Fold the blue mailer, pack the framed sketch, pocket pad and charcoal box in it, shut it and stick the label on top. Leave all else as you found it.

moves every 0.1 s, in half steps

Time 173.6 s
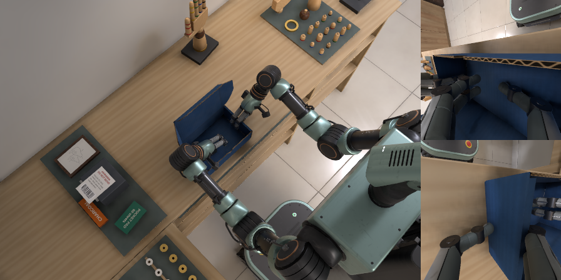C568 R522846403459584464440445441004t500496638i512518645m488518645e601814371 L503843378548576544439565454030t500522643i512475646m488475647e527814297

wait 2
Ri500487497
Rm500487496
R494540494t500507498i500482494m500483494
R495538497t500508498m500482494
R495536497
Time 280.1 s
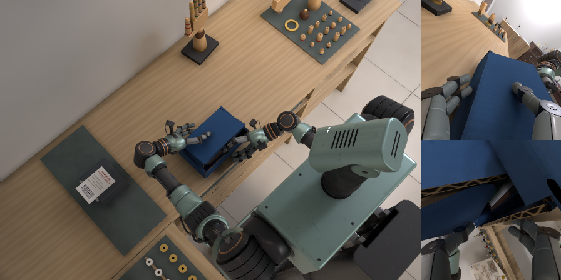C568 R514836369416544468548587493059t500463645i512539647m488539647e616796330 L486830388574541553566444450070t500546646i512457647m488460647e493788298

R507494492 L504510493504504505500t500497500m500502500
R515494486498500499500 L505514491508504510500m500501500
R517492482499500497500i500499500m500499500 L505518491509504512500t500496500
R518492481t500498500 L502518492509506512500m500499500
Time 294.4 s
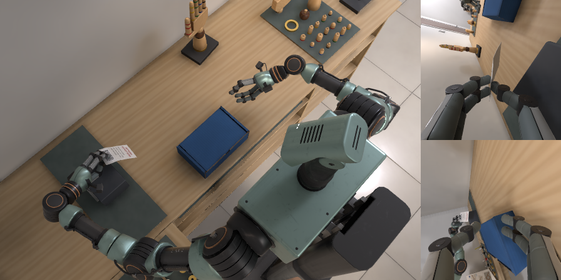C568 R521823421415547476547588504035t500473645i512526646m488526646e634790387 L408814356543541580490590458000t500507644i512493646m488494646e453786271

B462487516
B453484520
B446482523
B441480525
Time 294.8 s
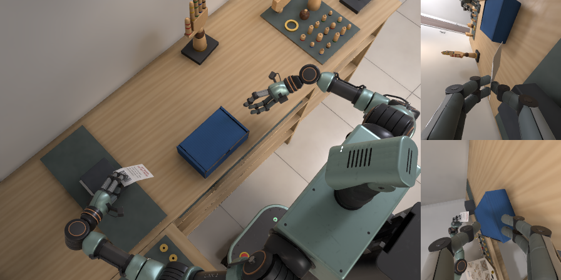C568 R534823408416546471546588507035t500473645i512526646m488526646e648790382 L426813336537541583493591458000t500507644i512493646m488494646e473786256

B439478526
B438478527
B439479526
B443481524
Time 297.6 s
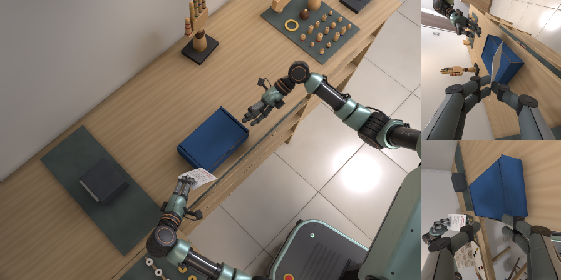C568 R528817395434559454550581532035t500473645i512526646m488526646e632796373 L479804335527548583493587452000t500507644i512493646m488494646e533788247

R409478525512490488500 L535470595495502504500
R422478519511492490500 L535472595495500504500
R439480513510494492500 L536474596497500505500
R471490506 L537478591497500505500
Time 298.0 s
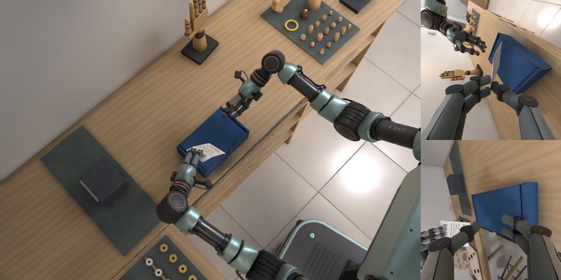C568 R512813399442567454553574541035t500473645i512526646m488526646e610784376 L486799356526552582489586449000t500507644i512493646m488494646e536785263

R493494500503500499500 L539478595494500506500
R503498499502500501500 L540478593494498506500
R503496499 L539484591494496506500
L532520575496498507500
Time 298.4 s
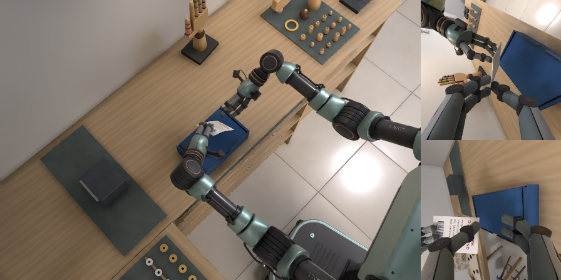C568 R512813399442567454553574542035t500473645i512526646m488526646e608783376 L494796376522556580486583446000t500507644i512493646m488494646e541779278

L522552553497498505500
L513562526
L505552508
L502528497
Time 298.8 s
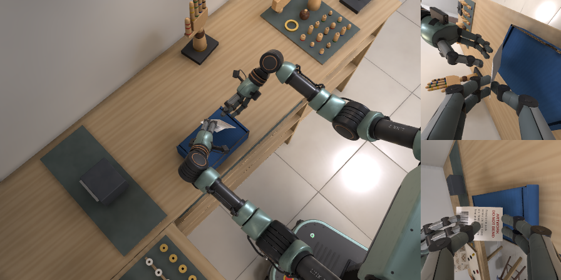C568 R512813399442567454553574541035t500473645i512526646m488526646e608783376 L496808382521557579486582444000t500507644i512493646m488494646e543777282

L500508496
L502498497
hold
L502498497501502503500
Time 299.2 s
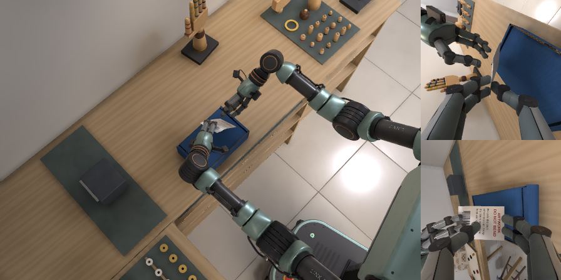C568 R512813399442567454553574541035t500473645i512526646m488526646e608783376 L496809382521557579485582445000t500507644i512493646m488494646e543777282

L501502494506504506500
L502504492512508512500
L502508489518512517500
L502512489522514522500
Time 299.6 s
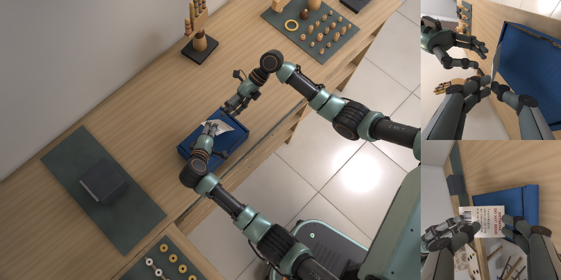C568 R512813399442567454553574541035t500473645i512526646m488526646e608783376 L496810381521552583473585454000t500507644i512493646m488494646e544780280

L501516487523514523500
L499518486522512522500
L495524485513508513500
L492528486506504506500
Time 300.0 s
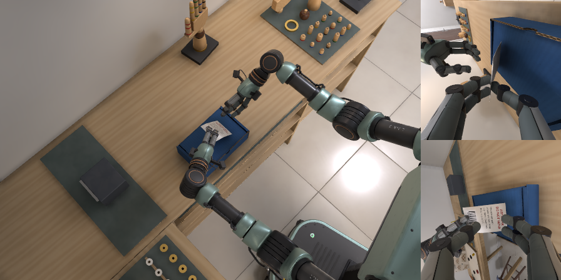C568 R512813399442567454553574541035t500473645i512526646m488526646e608783376 L495815379522544587460585467000t500507644i512493646m488494646e544783276

L490526485
R500498496 L490526485500500500500
R494504487 L492522486
R484512476 L493514489
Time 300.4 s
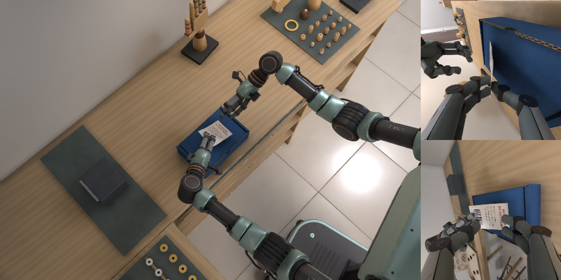C568 R511814397442567454553574541035t500473645i512526646m488526646e608783375 L493821376522543587459585468000t500507644i512493646m488494646e542782275

R475518464 L496508491
R469520458
R474524461
R481522470
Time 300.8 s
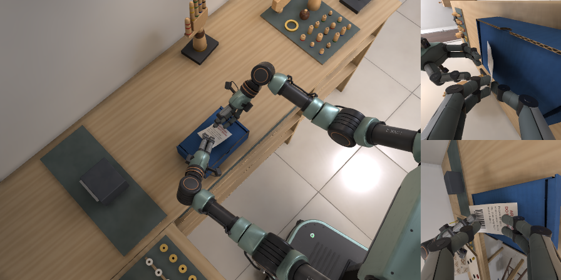C568 R505819390442567454553574541035t500473645i512526646m488526646e604783370 L492822375522543587459585468000t500507644i512493646m488494646e541782274

R488524481
R495522492
R499522495
R499520495
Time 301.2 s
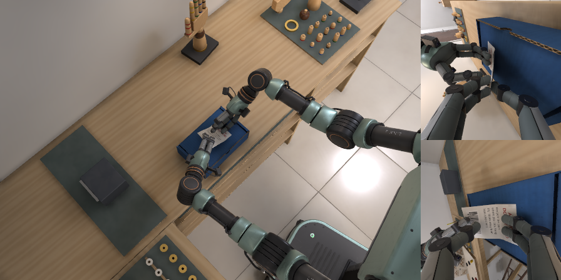C568 R503825388442567454553574541035t500473645i512525646m488526646e603783369 L493822376522543587459585468000t500507644i512493646m488494646e541782274

R499516495
R500518496
Ri500503501m500502501
R499516495
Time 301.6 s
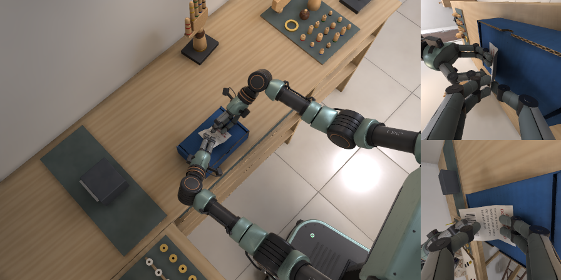C568 R503825388442568455553574542032t500473645i512522645m488523646e602783369 L493821375522543587459585468000t500507644i512493646m488494646e541781275

Ri500506502m500504502
Ri500507502m500505501
Ri500508502m500506501
Ri500508502
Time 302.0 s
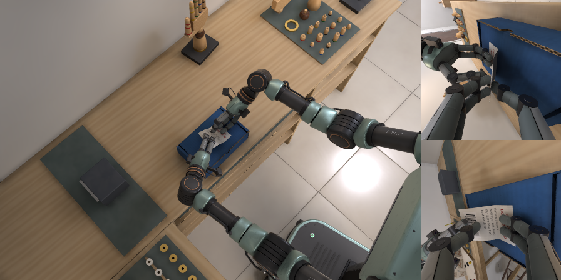C568 R503825388442568455553573542032t500473645i512522646m488523646e602783369 L493822375522543587459585468000t500507644i512493646m488494646e541781275

Ri500509502m500507502
Ri500509502
Ri500510502m500507502 L497498501
Rm500507501 L496500500
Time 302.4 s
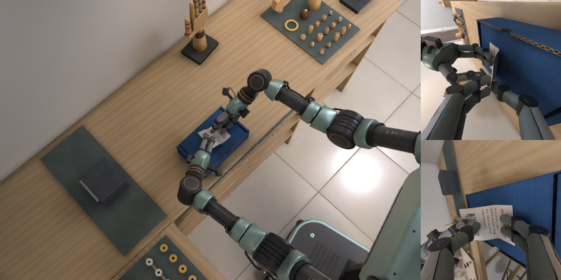C568 R503825388442568455553573542033t500473645i512524647m488524647e602783369 L493822375522543587459585468000t500507644i512494646m488494646e540781275

Ri500510501m500507501
Rm500507501
Ri500510501m500508501 L498498499
Ri500510501
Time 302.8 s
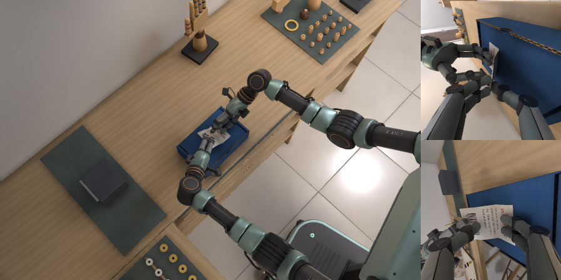C568 R503825388442568455553573542034t500473645i512525647m488525647e602782369 L493822375522543587459585468000t500507644i512494646m488494646e540781275

Ri500510501 Lt500497499i500503499m500503499
Ri500510501 Lt500499500i500501500m500501500
Ri500511501 Lt500501500i500498500m500499500
Lt500503500i500497500m500497500
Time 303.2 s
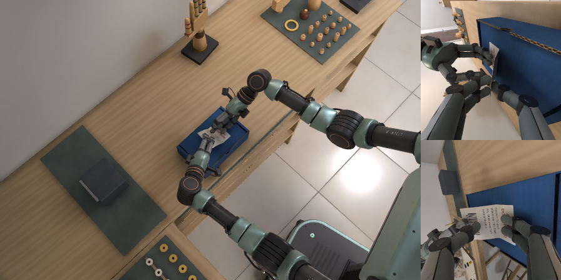C568 R503825388442568455553573542035t500473645i512525646m488526647e602782369 L493822375522543587459585468000t500508645i512493646m488493647e540781275

Lt500504500i500496500m500496500
Rm500507501 Lt500508500i500492500m500492500
Lt500511500i500492500m500491500
Lt500511501i500493501
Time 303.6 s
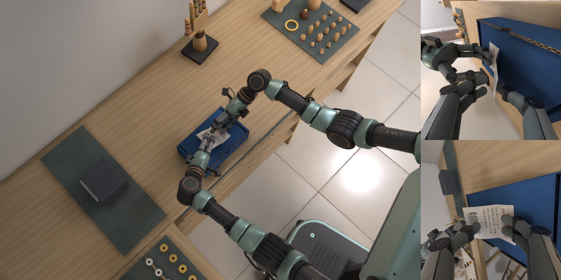C568 R503825388442568455553573543035t500473645i512525646m488526647e601782369 L492821375522543587459585468015t500517644i512485646m488485646e540781275

Ri500511502 Lt500509501
Lt500506501
hold
Li500499500
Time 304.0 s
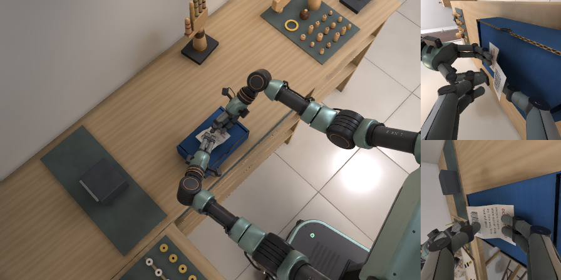C568 R503825388442568455553573543035t500473645i512526647m488526647e602782369 L493822375522543587459585468024t500524645i512483647m488482646e540781275

Lt500500501
Lt500499501
Lt500498500
Lt500498500
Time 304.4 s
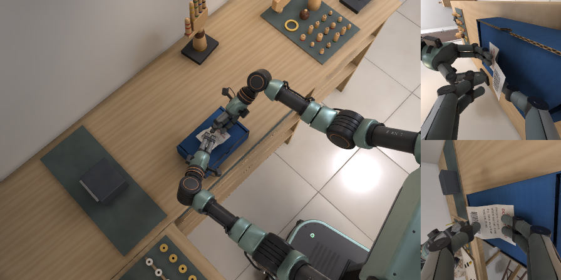C568 R503825388442568455553573543035t500473645i512526647m488526647e602782369 L493822375522543587459585468023t500522646i512482647m488482646e540781275

L497500498t500498500
L491502492t500498500
L487502487
Rm500506501 L485502486
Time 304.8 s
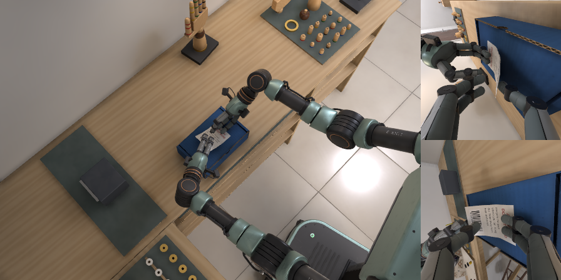C568 R503825388442568455553573542035t500473645i512526647m488526647e602782369 L491822373522543588459585468021t500520646i512482647m488482646e539780274

L484500484t500499500
L482500483
L482500480
L480496479
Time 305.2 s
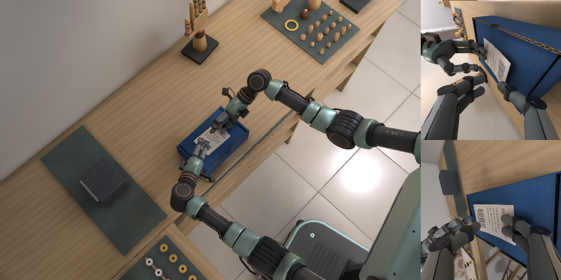C568 R503825388442568455553573542035t500473645i512526647m488526647e602782369 L487822370522543587459585468021t500520646i512482647m488482646e537779272

L477496477499494495500i500499500m500499500
Ri500511502 L474502473495484488500
L474508469491476483500
L474508469491472481500
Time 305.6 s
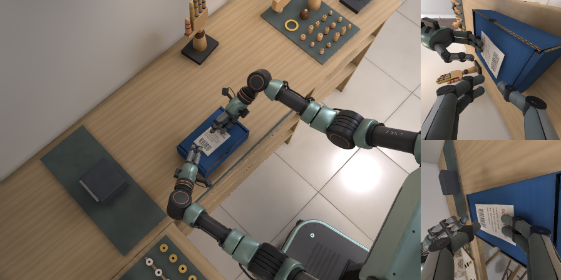C568 R503825388442568455553573543035t500473645i512526647m488526647e602782369 L481822364514545588472587460021t500520646i512481647m488481646e537783268

L472508469490470478500
L473508470491472481500
L472508469491472481500
L473508470491472481500
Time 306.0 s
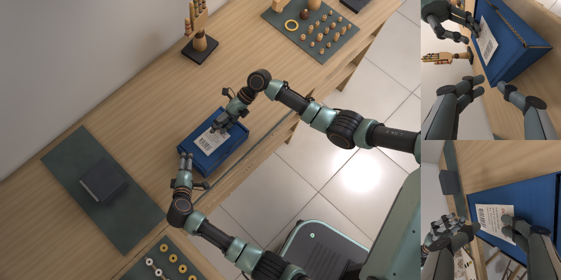C568 R503825388442568455553573543035t500473645i512526647m488526647e602782369 L475824357503550586495586450021t500520646i512481647m488481646e539787264

L474512473491472481500
L477522477491476483500
Rm500505501 L484540484494482487500
L496564495
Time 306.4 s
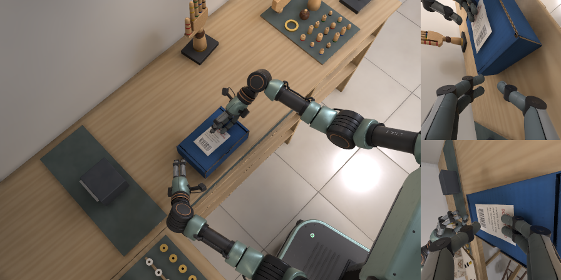C568 R503825388442568455553573543035t500473645i512526647m488526647e602782369 L471831352495555583512583446021t500520646i512481647m488481646e540789261

Ri500512501 L506572506500494500500
L516552516502494501500
Ri500512502 L518532517500496500500
L510514511
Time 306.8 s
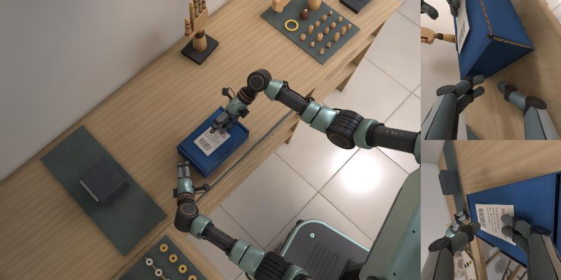C568 R503825388442568455553573543035t500473645i512526647m488526647e602782369 L474841355493555583514583447021t500520646i512481647m488481646e541789263

hold
hold
hold
R497518489
R490518482
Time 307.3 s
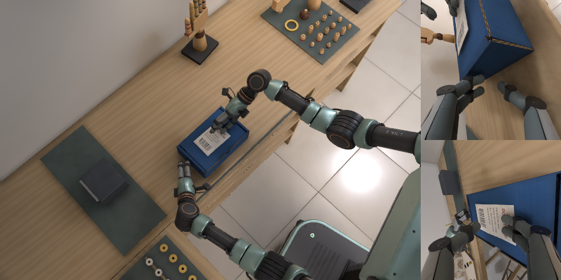C568 R502825388442568456553573543036t500473645i512526647m488527647e601782369 L474841355493555583514583446021t500520646i512481647m488481646e542789263

R483518474
R479518469
R476518465m500504501
R475518464
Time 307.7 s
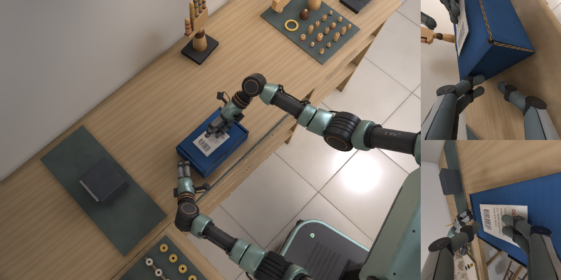C568 R497825383442568456553573543036t500473645i512527647m488527647e598781366 L474841355493555583514583446021t500520646i512482646m488481646e542789263

R476518465m500503501
R478518466i500510502
R478518466m500503501
R476518465i500511502
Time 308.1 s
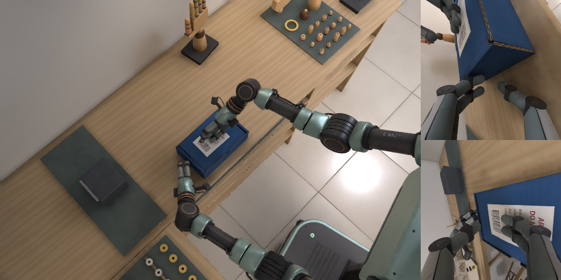C568 R492825378441568456553573543035t500473645i512526647m488526647e595779364 L474841355493555583514583446021t500520646i512482646m488481646e542789263

R476516465
R478516466 Li500499500
R479516464
R480516467 Li500499501
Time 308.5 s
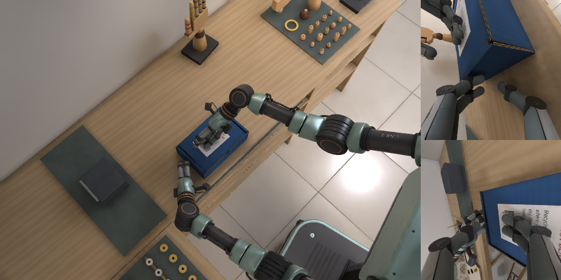C568 R487825373442568456553573543036t500473645i512527647m488527647e591776362 L474841355493555583514583446021t500520646i512481646m488481646e542789263

R482516471
R487516474i500509501m500502500
R494516483
hold
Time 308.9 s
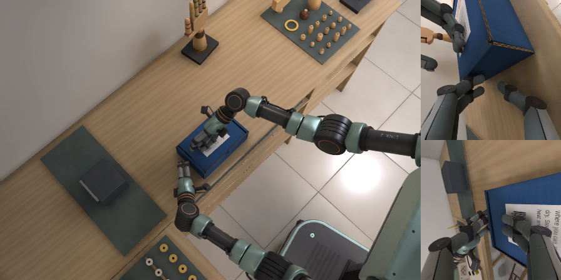C568 R484825370442568456553573543036t500473645i512527647m488527647e589773361 L474841355493555583514583447021t500520646i512481647m488481646e542789263

R503516490i500509502 L500500500i500498500
Ri500508502m500501500
hold
R503512490
R505500491m500501500
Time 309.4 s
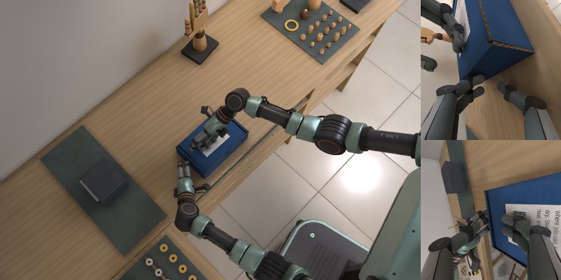C568 R484825370442568456553573543036t500473645i512527647m488527647e589773360 L474841355493555583514583446021t500520646i512481646m488481646e542789263

R506482494i500508501 L498496499
R516460505m500499500 L493482491507498500500
R529442522i500501500 L488462481512496500500i500501500
R550446541i500494499 L479442469509496501500
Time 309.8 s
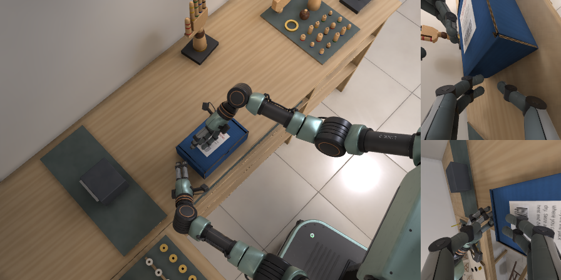C568 R486819371442568455553574542040t500473645i512534648m488527647e591777360 L472839354492552585515585449022t500520646i512480647m488481646e542791261

R565458559i500493499 L469428463
R573468569i500494499 L463424460
R570468570 L466430464500502500500
R569468569 L478456478
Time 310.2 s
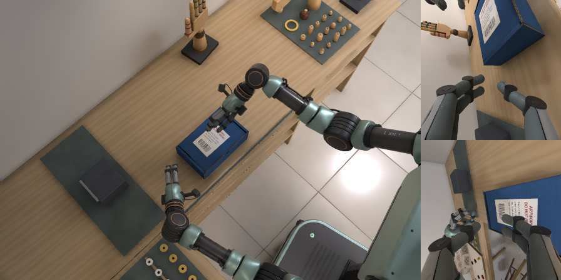C568 R501810386441567455553574541036t500473645i512527647m488527647e601782368 L464823346492550586515586451021t500520646i512481647m488481646e538790255

R571468568 L493482491
R570468567
R570468567
R571468568
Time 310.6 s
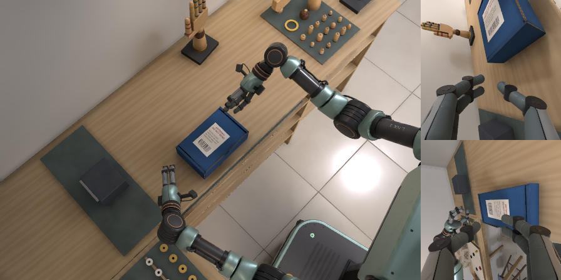C568 R516803401441567454553574542036t500473645i512526647m488527647e611782378 L463821345492550586515586451021t500520646i512481647m488481646e537790255

R568468566
R558472555
R546478544
R524488521
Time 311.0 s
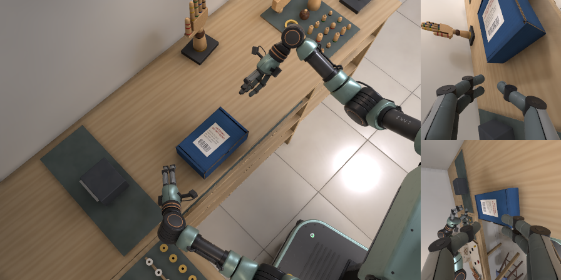C568 R528798413442567454553574541036t500473645i512526647m488527647e619779387 L463821345492550586515586451021t500520646i512481647m488481646e537790255

hold
hold
hold
hold
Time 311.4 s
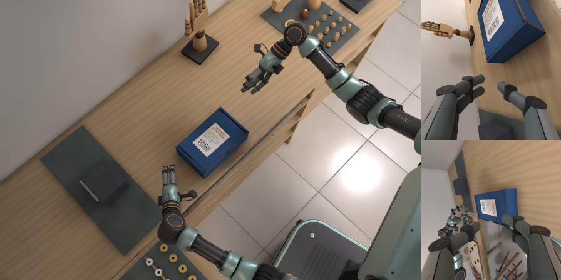C568 R529797414442567454553574541036t500473645i512526647m488527647e619779388 L463821345492550586515586451021t500520646i512481647m488481646e537790255

L504496498
hold
L504496498
hold
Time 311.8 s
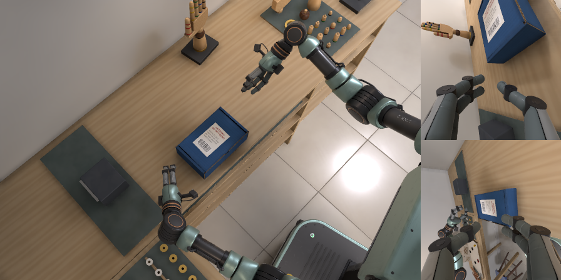C568 R529797414442567454553574541036t500473645i512526647m488527647e619779388 L463820345492550586515586451021t500520646i512481647m488481646e538790255

hold
hold
hold
hold
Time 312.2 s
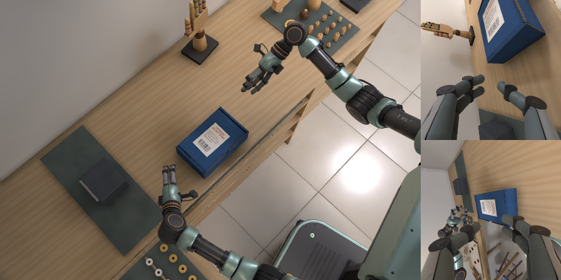C568 R529797414442567454553574541036t500473645i512526647m488527647e619779388 L464820345492550586515586451021t500520646i512481647m488481646e538790255

hold
hold
hold
hold
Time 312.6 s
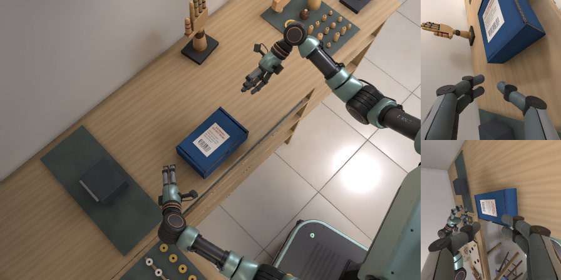C568 R529797414442567454553574541036t500473645i512526647m488527647e619779388 L464820345492550586515586451021t500520646i512481647m488481646e538790255

done
